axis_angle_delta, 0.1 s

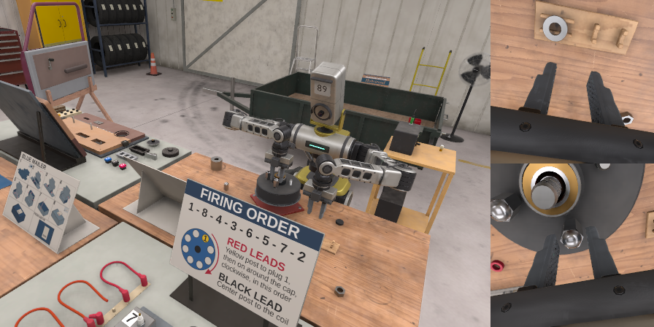R 355 -75 169, 0 0 -100, -5 100 0, 32. L 459 150 150, 0 -1 -100, 2 100 -1, 36. Base. Camera 1434 422 865, -75 -46 -47, -55 83 6

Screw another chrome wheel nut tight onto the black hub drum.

right position: 0.0 0.0 -0.2; rotation: 0.00 -0.01 1.00 20.7
left position: 0.0 0.0 0.0
base: 0.0 0.0 0.0
